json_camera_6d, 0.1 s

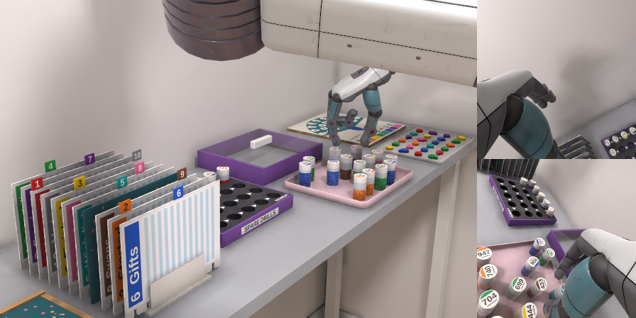R 247 -47 1453, -1 94 33, -100 1 -4, 25, tips 22 27 153, 23 89 155, 9 55 93. L -91 -352 1009, 0 94 33, 82 19 -54, 119, tips 22 14 152, 30 -130 154, 6 -130 154. Camera 1325, 0 -94 -33
{"right": {"position": [0.247, -0.047, 1.453], "rotation": [0.039, 0.330, -0.943, -0.999, 0.008, -0.038], "gripper": 0.025, "thumb": [0.022, 0.027, 0.153], "index": [0.023, 0.089, 0.155], "middle": [0.009, 0.055, 0.093]}, "left": {"position": [-0.091, -0.352, 1.009], "rotation": [0.572, -0.268, 0.775, 0.820, 0.191, -0.539], "gripper": 0.119, "thumb": [0.022, 0.014, 0.152], "index": [0.030, -0.130, 0.154], "middle": [0.006, -0.130, 0.154]}}

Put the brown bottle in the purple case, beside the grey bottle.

{"right": {"position": [0.244, -0.044, 1.447], "rotation": [-0.107, 0.328, -0.939, -0.994, -0.040, 0.099], "gripper": 0.025, "thumb": [0.022, 0.027, 0.153], "index": [0.023, 0.088, 0.155], "middle": [0.009, 0.055, 0.093]}, "left": {"position": [-0.091, -0.352, 1.009], "rotation": [0.572, -0.268, 0.775, 0.820, 0.191, -0.539], "gripper": 0.119, "thumb": [0.022, 0.014, 0.152], "index": [0.030, -0.130, 0.154], "middle": [0.006, -0.130, 0.154]}}
